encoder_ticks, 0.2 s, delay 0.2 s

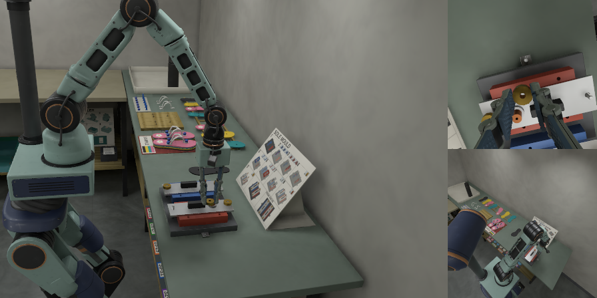R joints 11 30 0 118 -1 31 -101, 449 -89 860, 1 -1 -100, -100 0 -1, 26. Torso joints 352. Base. Camera 137 -1208 1559, 27 87 -41, 96 -26 8
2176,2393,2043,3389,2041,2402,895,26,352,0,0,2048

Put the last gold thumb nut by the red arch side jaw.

2231,2325,2141,3545,1947,2325,653,16,352,0,0,2048
